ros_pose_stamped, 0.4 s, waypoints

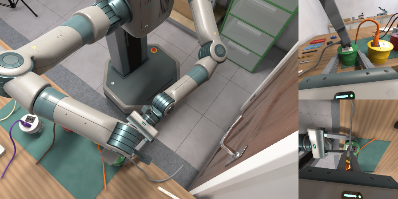R 457 -524 883, -25 -3 -97, 8 -100 1, 13. L 459 -533 813, 3 -97 -25, -100 -3 0, 69. Camera 689 -588 1719, -31 30 -90, 69 72 0
right_pose: {position: {x: 0.4568, y: -0.5241, z: 0.8826}, orientation: {x: 0.991, y: 0.042, z: -0.128, w: 0.008}}
right_gripper: {position: 0.0131}
left_pose: {position: {x: 0.4592, y: -0.5333, z: 0.8129}, orientation: {x: 0.568, y: -0.549, z: 0.441, w: 0.427}}
left_gripper: {position: 0.0692}

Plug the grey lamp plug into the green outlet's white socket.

right_pose: {position: {x: 0.4569, y: -0.5240, z: 0.8551}, orientation: {x: 0.991, y: 0.042, z: -0.127, w: 0.008}}
right_gripper: {position: 0.0000}
left_pose: {position: {x: 0.4592, y: -0.5332, z: 0.8127}, orientation: {x: 0.568, y: -0.550, z: 0.440, w: 0.426}}
left_gripper: {position: 0.0592}
